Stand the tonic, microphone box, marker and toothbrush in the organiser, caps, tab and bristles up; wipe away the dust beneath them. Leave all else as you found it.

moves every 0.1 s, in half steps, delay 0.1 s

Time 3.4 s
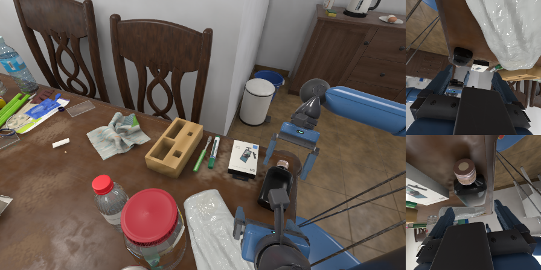C546 R562622331469573439589500454094e653576333 L537611293517571568403499525094e605578240

hold
hold
hold
hold
hold
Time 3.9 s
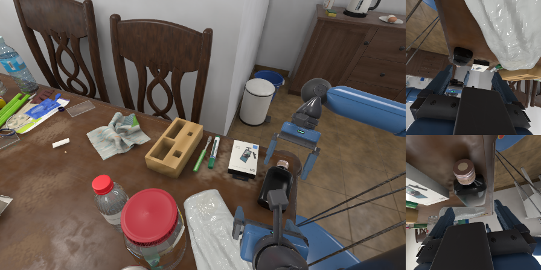C546 R562622330469573440589500454094e653576333 L536611291518571569403500526094e605578241

hold
hold
L499500497
hold
R500504500
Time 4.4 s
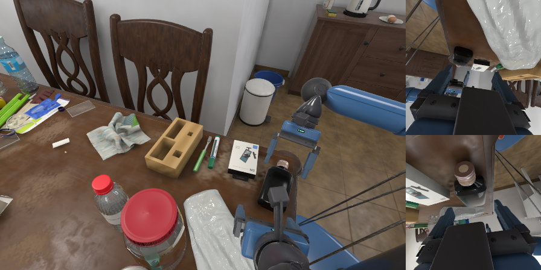C546 R562622330469573440589500454094e654576334 L537611292518571568403500526094e605578241

R498512493500498500500
R494522487
R491532484
R490540480
R489546477
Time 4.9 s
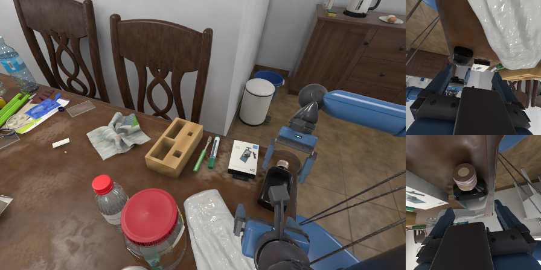C546 R561627328469573439589500455094e653576335 L537611292518571568403500526094e605578241

R490540480
R494530485
R496518492
hold
hold
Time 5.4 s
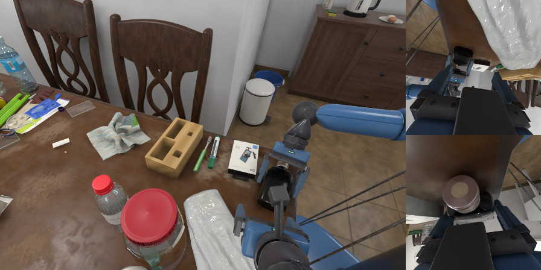C546 R558636323469573439589500455094e652577338 L537611292518571568403500526094e605578241

R500498500500500500460
R502500501500500500460
R500500500500500500460
hold
R500500500500500500460
R500500500500500500490
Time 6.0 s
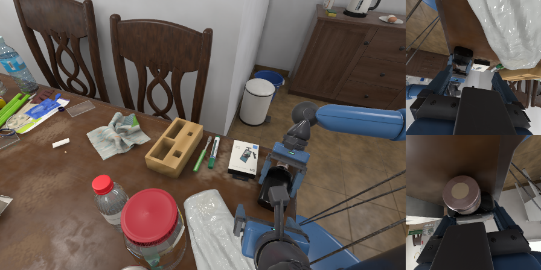C546 R558637323469573439589500455080e652577338 L537611292518571568403500526094e605578241

R500500500500500500490
R500500500500500500490
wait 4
R500480500
R495458503503498503500
R476436509515490511500
R459420516529480520500
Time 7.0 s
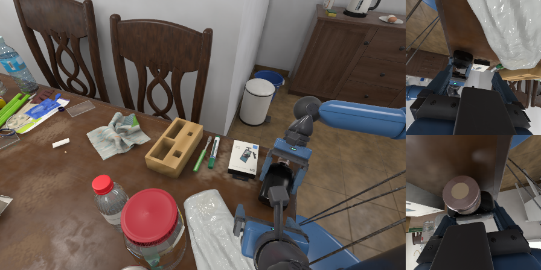C546 R557631324469574441590503456080e652577337 L537611292518571568403500526094e605578241

R442414521538474525500
R433418524543472529500
R426430526545470530500
R422440525548468527500
R418448525549468525500
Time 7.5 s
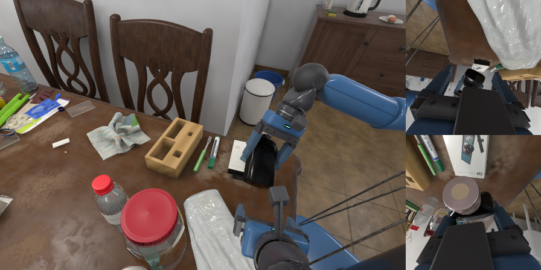C546 R540610330461585463592538490080e642579342 L537611292518571568403500526094e605578241

R413454526549468525500
R411462527549466523500
R411468527550466521500
R409474526551468519500
R404480529553468518500
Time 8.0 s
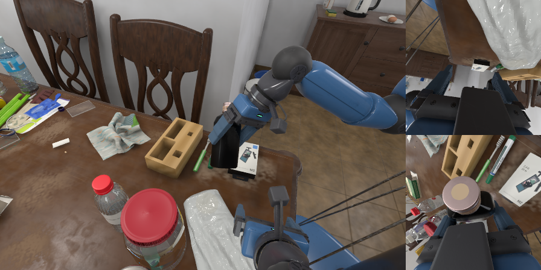C546 R515599337450586491577549540080e621578343 L537611292518571568403500526094e605578241

R403488531554468516500
R401494530554468514500
R400504534556468510500
R399510536554470508500
R409514533551474506500
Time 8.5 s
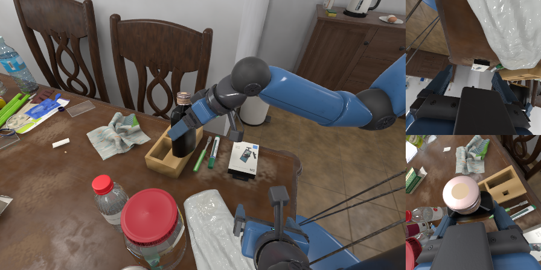C546 R486599346439577517553524582080e602574341 L537611292518571568403500526094e605578241

R423516527542478506500
R449524519528486505500
R475528511514492503500
R494518504506496502500
hold
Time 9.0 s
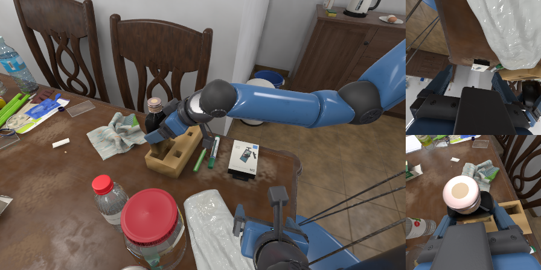C546 R471605351433569528539500592080e590568340 L537611292518571568403500526094e605578241

hold
hold
hold
R502508501500502500500
R504518501500504500500
R504522501
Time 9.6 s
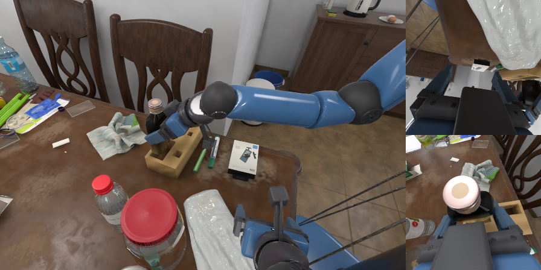C546 R471606351433568529540500592080e590569340 L537611292518571568403500526094e605578241

R502520501
R502524501
R503530499
R503536499
R503536499
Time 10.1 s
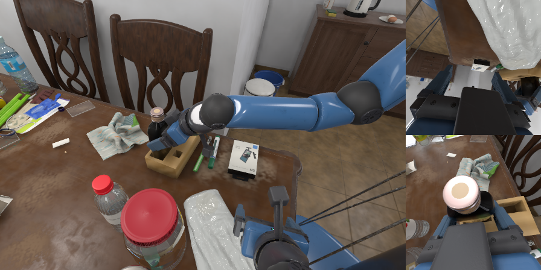C546 R471614352433568530541500591080e590569340 L537611292518571568403500526094e605578241

R502530501
R501524498
R501510498
R503500499
hold
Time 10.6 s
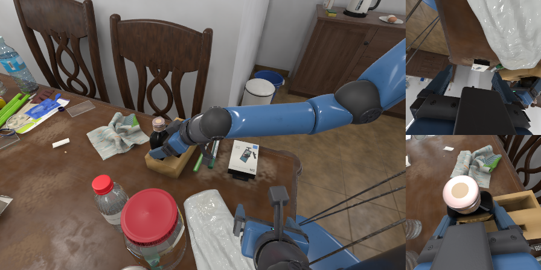C546 R471622351433568530540500591080e589568340 L537611292518571568403500526094e605578241

hold
R502502501498500499514
hold
hold
hold
hold
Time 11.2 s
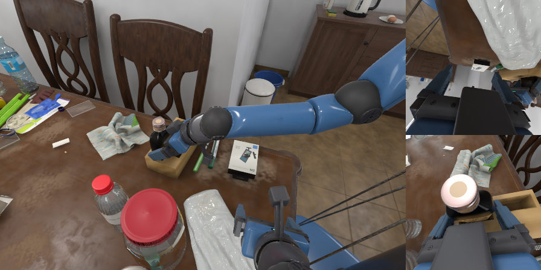C546 R472622352433568529540501591094e589568340 L537611292518571568403500526094e605578241

hold
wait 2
R511484493502502501500
R523470487
R535462484
R542456482
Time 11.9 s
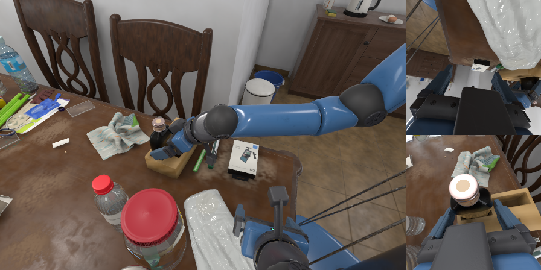C546 R475618350433568530541500591094e593570339 L537611292518571568403500526094e605578241

R545454479
R546458484 L499500502
R544474496491506497500 L500502519
R542492512480512496460 L501502542
R544510532468518494460 L500504570
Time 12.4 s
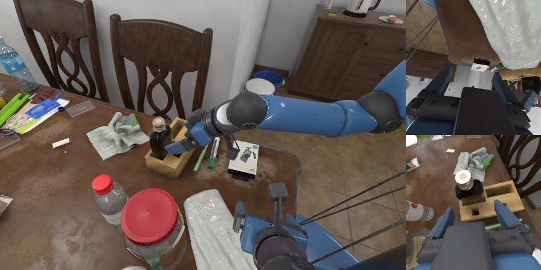C546 R487607346435570528544504590094e604574339 L537611295518571568403500526094e605578241

R548524546458524492460 L499506592
R552530553453528490460 L499506605
R554530554449530489460 L499506611
R552528551449532487469 L500508614
R550524551452532486500 L500510612
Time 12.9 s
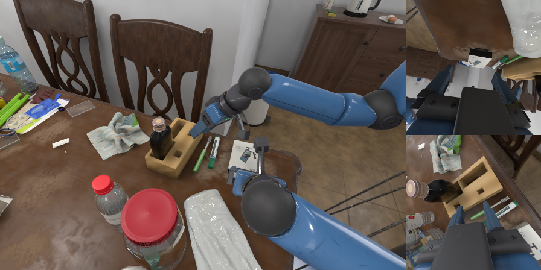C546 R502614360447584510566534567038e611576345 L536613323518571568403500526094e596579241

R549522548453532484500 L501520597
R548522546453532482500 L501534578
R544520544453532482500 L502540549
R542518544454532480500 L502538524
R542518544457532477500 L502524507
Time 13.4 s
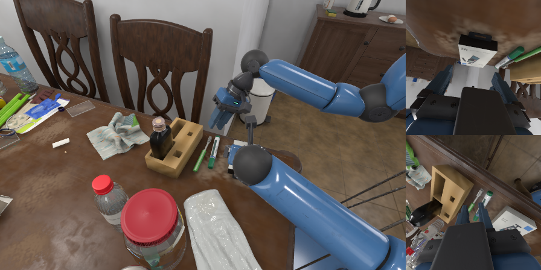C546 R515621373460590483587543524024e612576351 L537622344518571568403500526094e585578249

R542518544458532475500
R540518545458532473500
R540518545460532470500
R537516542462530468500
R532514536467526472500
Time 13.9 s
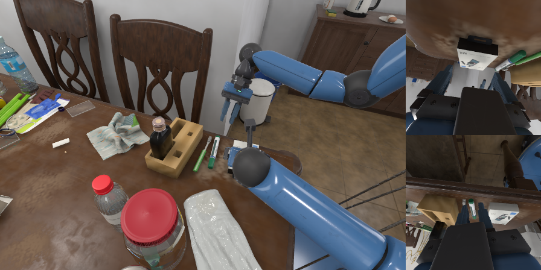C546 R526626385474587457596519481024e606573362 L537624344518571568403500526094e585578250

R525510527475520479500
R517508518484514486500
R509504510492508493500
hold
R500498500
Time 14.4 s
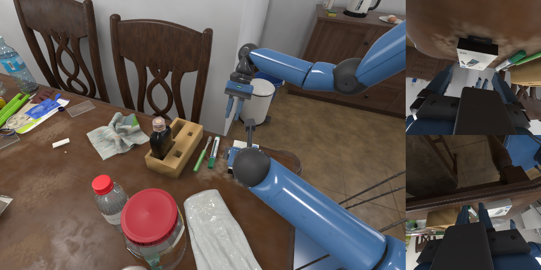C546 R531628391479581445594500465024e602569370 L537624344518571568403499526094e585578250

hold
L500500500
L501506504501500498500
L503514509
L504520512
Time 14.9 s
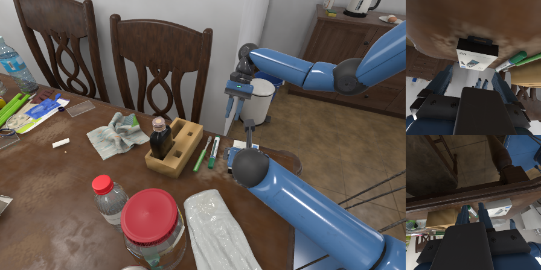C546 R531628391479581446594501465024e602569370 L537625345518570569403500526094e585578250

L504526514
L505530516
L504532518
L504526514
L503518509
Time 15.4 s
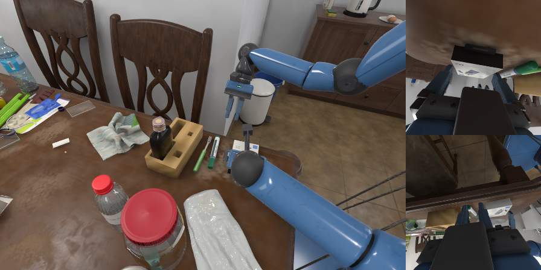C546 R531628391479581446594501465024e602569370 L538633349519570568403500526094e583578253

L503510505
hold
hold
L501498498500500500495
hold
L500500500
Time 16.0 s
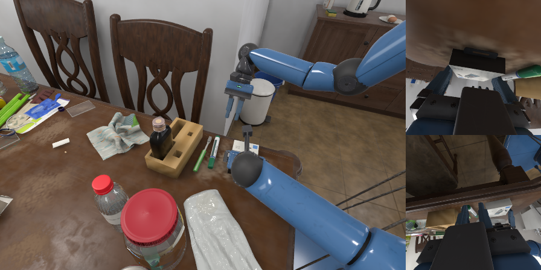C546 R531628391479581446594501465024e602569370 L539634350518570569403500526094e582578254

L500500500500500500495
hold
L500500500500500500495
hold
L500500500500500500495
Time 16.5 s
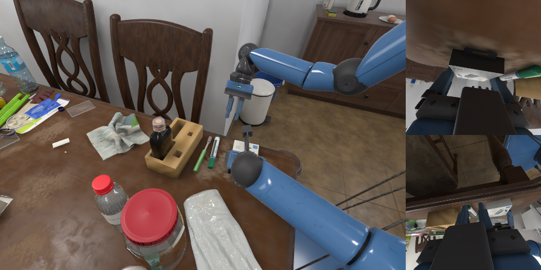C546 R531628391479581446594501465024e602569370 L539634350518570569403500526084e582578254

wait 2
L498480499499500502500
L495460503498502506500
L483452507497510516500
L468452513494518530500
L454456516492526544500
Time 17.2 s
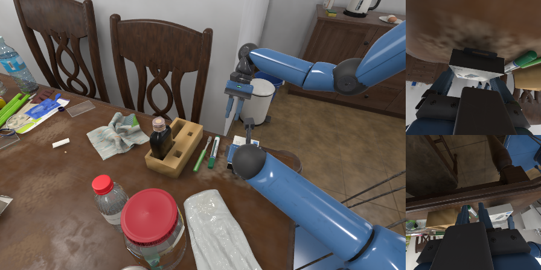C546 R531628391479581446594501465024e602569370 L537628351516573567404495529084e582578254

L445458519491530552500
L443460519488532555500
L449458519486534554500
L456458519484536554500
L459458516480534552500
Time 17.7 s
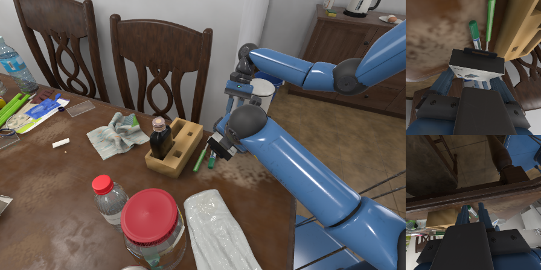C546 R531628391479581446594501465024e602569370 L522616356497582556429458557084e576575262

L463456515478534552500
L468456514476534551500
L465458516476534551500
L462462519475536551500
L453468520473534550500
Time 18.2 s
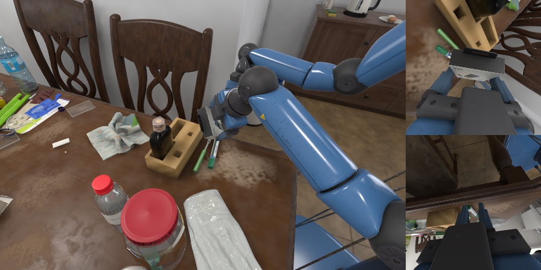C546 R531628391479581446594501465024e602569370 L512604360471585544478450584084e573573271

L446478524471534549500
L433490530468532546500
L421500535466530545500
L420508532468528540500
L430514527472522533500
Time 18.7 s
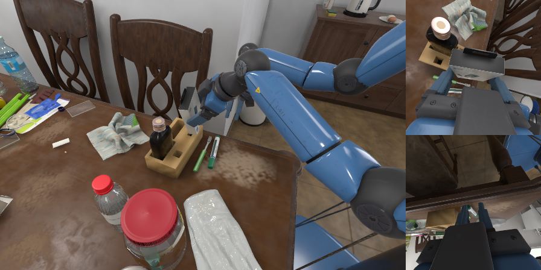C546 R531628391479581446594501465024e602569370 L495600368445577532526479594084e568567282

L451522520482514521500
L476526509492508512500
L493518502
hold
L501500498500500500500
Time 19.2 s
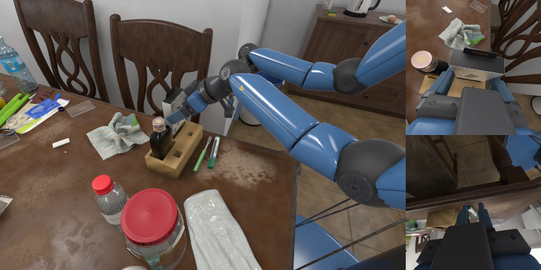C546 R531628391479581446594501465024e602569370 L483605372435571528540500592084e564561288

hold
hold
hold
L500508500
L500516500500502500500
L501518498
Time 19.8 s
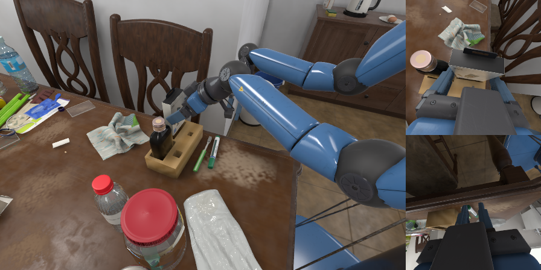C546 R531628391479581446594501465024e602569370 L483606372436571528540500592084e564561288

L503520499
L502526501
L500530500
L500536500
L500538500
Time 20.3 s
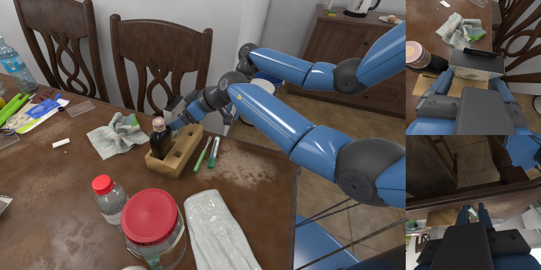C546 R531628391479581446594501465024e602569370 L483613372436571528540500592084e563561289

L502534501
L502526501
L501512498
L501502498
hold
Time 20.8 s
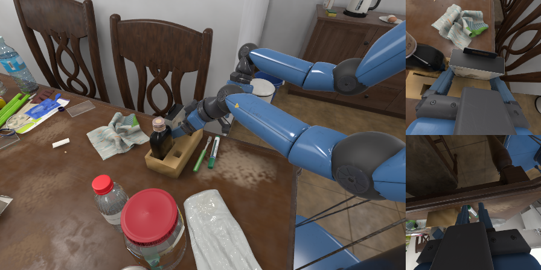C546 R531628391479581446594501465024e602569370 L483621372436571528540500591084e563560290

hold
L501502498500500500510
L501502498500500500505
hold
hold
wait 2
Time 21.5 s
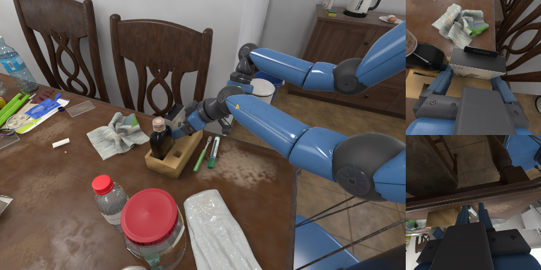C546 R531628391479581446594501465024e602569370 L483622372436571528540500591089e563560290

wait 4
L499498502
hold
L499498502
hold
hold
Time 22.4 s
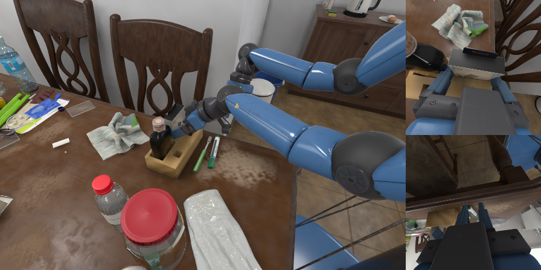C546 R531628391479581446594501465024e602569370 L483621373436571528540500591089e562559290

L513484492
L528470486
L537460483
L542454480501498498500
L540458482504496495500
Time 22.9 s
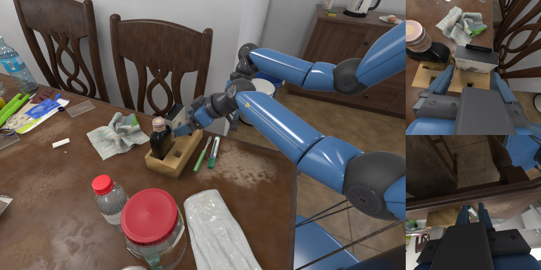C546 R531628391479581446594501465024e602569370 L489614370436571529540500591089e567564285

L535466484510492491460
L525482489516484482460
L515500492526478473460
L513506494534470463500
L516508491536466457460
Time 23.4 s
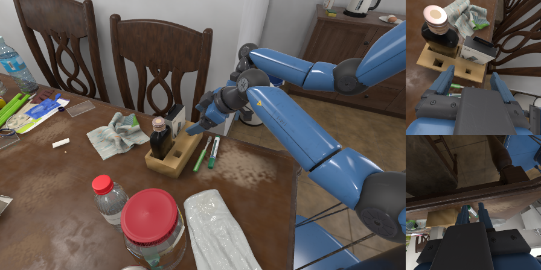C546 R531628391479581446594501465024e602569370 L497609366444577532525478594078e571569279

L519506487532464454460
L522506486531462451469
L522506486529462451500
L522504484527464450500
L523504482525464449500
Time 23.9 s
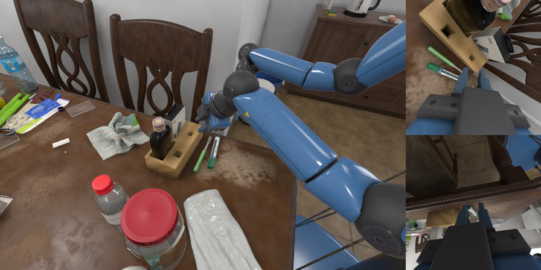C546 R531628391479581446594501465024e602569370 L503611363468585542474450582025e569570275

L523504482524462449500
L523506482524462449500
L523506482524464449500
L523508482522464448500
L519510481520464448500
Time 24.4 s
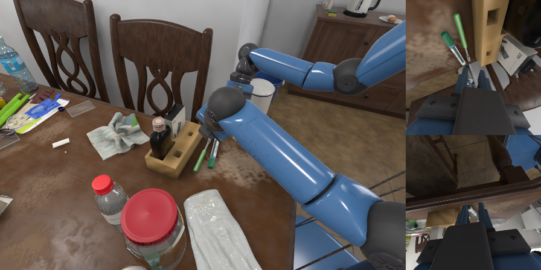C546 R531628391479581446594501465024e602569370 L509612358493583555425460552025e568572269

L515518480515466448500
L513528481511470449500
L511538487508478456500
L508548496506484468500
L505550504501490484500
